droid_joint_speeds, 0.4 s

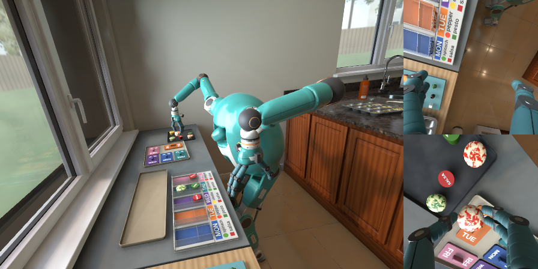R joints 70 132 -75 121 112 -59 -117, 285 -518 100, -2 2 -100, -52 86 3, 44, tips 0 -32 145, 12 27 146, -12 31 147. L joints 90 143 -73 130 -66 79 -168, 252 483 192, -1 2 -100, -100 -5 1, 126, tips 0 83 141, 12 -82 142, -12 -82 142. Torso joints 409. Base. Camera 582 982 604, -29 -89 -34, -93 34 -9

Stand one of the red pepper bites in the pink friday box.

[0.11, -0.51, 0.45, 0.47, -0.41, -0.27, 1.06, 0.77, 0.000, 0.000, 0.000, 0.000, 0.000, 0.000, 0.000, 0.000, 0.000, 0.00, -0.01, 0.00, 0.00, 0.00, 0.00, 0.00, 0.00, 0.000, 0.000, 0.000, 0.000, 0.000, 0.000, 0.000, 0.000, 0.000, 0.002, 0.000, 0.000, 0.000]
